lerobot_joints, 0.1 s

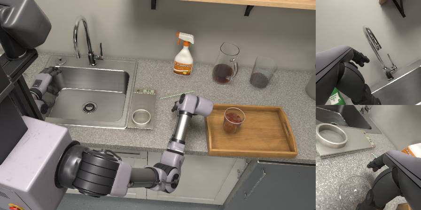R joints 26 26 91 52 -88 -37, 569 -358 65, 0 2 -100, 72 69 1, 96, tips 15 -12 123, 26 104 125, 5 106 125, -11 40 68, -27 38 61. L joints -7 -10 129 -4 -40 0, 515 244 156, 71 -5 -71, -70 -13 -70, 96, tips 15 12 123, 26 -105 124, 5 -106 125, -16 -106 122, -40 -102 103. Torso joints 518. Base. Camera -219 -440 1083, 62 16 -77, 29 -96 4
{"right_j1.pos": 26.3, "right_j2.pos": 26.3, "right_j3.pos": 90.6, "right_j4.pos": 51.6, "right_j5.pos": -88.2, "right_j6.pos": -37.4, "right_grip.pos": 100, "right_thumb_x.pos": 14.7, "right_thumb_y.pos": -12.4, "right_thumb_z.pos": 122.9, "right_index_x.pos": 25.8, "right_index_y.pos": 104.4, "right_index_z.pos": 124.8, "right_middle_x.pos": 5.0, "right_middle_y.pos": 106.4, "right_middle_z.pos": 125.4, "right_ring_x.pos": -11.2, "right_ring_y.pos": 39.7, "right_ring_z.pos": 68.1, "right_little_x.pos": -27.1, "right_little_y.pos": 37.9, "right_little_z.pos": 60.6, "left_j1.pos": -7.1, "left_j2.pos": -10.2, "left_j3.pos": 129.1, "left_j4.pos": -3.8, "left_j5.pos": -39.9, "left_j6.pos": 0.2, "left_grip.pos": 100, "left_thumb_x.pos": 15.0, "left_thumb_y.pos": 12.0, "left_thumb_z.pos": 123.1, "left_index_x.pos": 25.9, "left_index_y.pos": -105.4, "left_index_z.pos": 124.4, "left_middle_x.pos": 5.0, "left_middle_y.pos": -106.2, "left_middle_z.pos": 125.3, "left_ring_x.pos": -16.1, "left_ring_y.pos": -106.3, "left_ring_z.pos": 121.7, "left_little_x.pos": -39.7, "left_little_y.pos": -102.0, "left_little_z.pos": 103.2, "t1.pos": 518.0, "forward.pos": 0.0, "left.pos": 0.0, "turn_left.pos": 0.0}

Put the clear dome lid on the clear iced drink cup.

{"right_j1.pos": 25.7, "right_j2.pos": 25.9, "right_j3.pos": 89.3, "right_j4.pos": 51.3, "right_j5.pos": -86.9, "right_j6.pos": -38.7, "right_grip.pos": 100, "right_thumb_x.pos": 14.8, "right_thumb_y.pos": -13.1, "right_thumb_z.pos": 123.0, "right_index_x.pos": 26.2, "right_index_y.pos": 106.2, "right_index_z.pos": 124.5, "right_middle_x.pos": 5.0, "right_middle_y.pos": 106.6, "right_middle_z.pos": 125.4, "right_ring_x.pos": -11.3, "right_ring_y.pos": 40.4, "right_ring_z.pos": 66.1, "right_little_x.pos": -26.8, "right_little_y.pos": 37.8, "right_little_z.pos": 59.5, "left_j1.pos": -7.1, "left_j2.pos": -10.1, "left_j3.pos": 129.1, "left_j4.pos": -3.8, "left_j5.pos": -39.9, "left_j6.pos": 0.2, "left_grip.pos": 100, "left_thumb_x.pos": 15.0, "left_thumb_y.pos": 11.9, "left_thumb_z.pos": 123.1, "left_index_x.pos": 25.9, "left_index_y.pos": -105.4, "left_index_z.pos": 124.4, "left_middle_x.pos": 5.0, "left_middle_y.pos": -106.2, "left_middle_z.pos": 125.3, "left_ring_x.pos": -16.1, "left_ring_y.pos": -106.3, "left_ring_z.pos": 121.7, "left_little_x.pos": -39.7, "left_little_y.pos": -102.0, "left_little_z.pos": 103.2, "t1.pos": 518.0, "forward.pos": 0.0, "left.pos": 0.1, "turn_left.pos": 0.0}
